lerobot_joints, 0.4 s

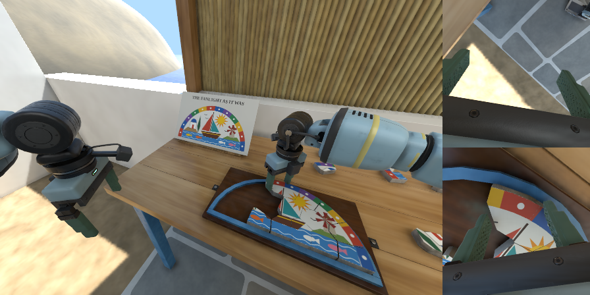R joints 131 29 -99 82 -82 86 27, 593 -163 46, 0 0 -100, 43 -90 0, 66. L joints 148 64 -104 122 104 -92 -20, 426 298 111, 0 0 -100, -97 -22 0, 110. Torso joints 321. Base. Camera 230 6 421, 83 6 -55, 7 -100 0
{"right_j1.pos": 130.8, "right_j2.pos": 28.8, "right_j3.pos": -99.0, "right_j4.pos": 81.9, "right_j5.pos": -82.5, "right_j6.pos": 86.2, "right_j7.pos": 27.0, "right_grip.pos": 60, "left_j1.pos": 148.4, "left_j2.pos": 64.4, "left_j3.pos": -103.9, "left_j4.pos": 122.4, "left_j5.pos": 104.2, "left_j6.pos": -92.0, "left_j7.pos": -20.1, "left_grip.pos": 100, "t1.pos": 320.7, "forward.pos": 0.0, "left.pos": 0.0, "turn_left.pos": 0.0}

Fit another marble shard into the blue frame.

{"right_j1.pos": 132.8, "right_j2.pos": 29.3, "right_j3.pos": -98.6, "right_j4.pos": 88.1, "right_j5.pos": -81.1, "right_j6.pos": 87.1, "right_j7.pos": 28.2, "right_grip.pos": 60, "left_j1.pos": 147.9, "left_j2.pos": 64.4, "left_j3.pos": -104.2, "left_j4.pos": 122.5, "left_j5.pos": 103.8, "left_j6.pos": -91.6, "left_j7.pos": -20.1, "left_grip.pos": 100, "t1.pos": 324.6, "forward.pos": 0.0, "left.pos": 0.0, "turn_left.pos": 0.0}
